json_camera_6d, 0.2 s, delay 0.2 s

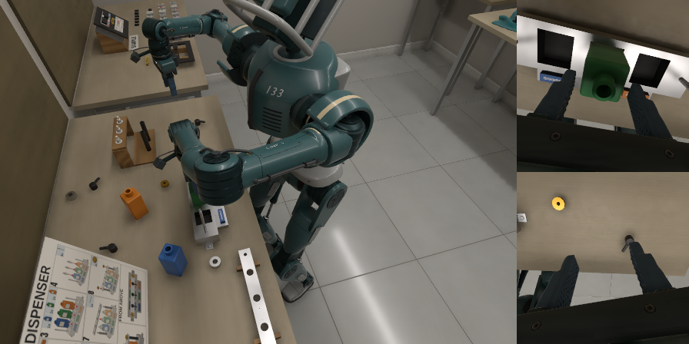R -319 -306 1119, 2 67 74, -52 -63 58, 58. L -196 35 971, 2 67 74, -27 -71 65, 60. Base. Camera 1687, -2 -67 -74
{"right": {"position": [-0.319, -0.306, 1.119], "rotation": [-0.857, 0.394, -0.332, -0.515, -0.630, 0.581], "gripper": 0.058}, "left": {"position": [-0.196, 0.035, 0.971], "rotation": [-0.964, 0.211, -0.163, -0.266, -0.710, 0.652], "gripper": 0.060}, "base": [0.000, 0.000, 0.000]}

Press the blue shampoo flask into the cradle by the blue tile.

{"right": {"position": [-0.319, -0.306, 1.119], "rotation": [-0.857, 0.394, -0.332, -0.515, -0.630, 0.581], "gripper": 0.058}, "left": {"position": [-0.210, 0.029, 0.880], "rotation": [-0.832, 0.422, -0.360, -0.554, -0.609, 0.568], "gripper": 0.076}, "base": [0.000, 0.000, 0.000]}
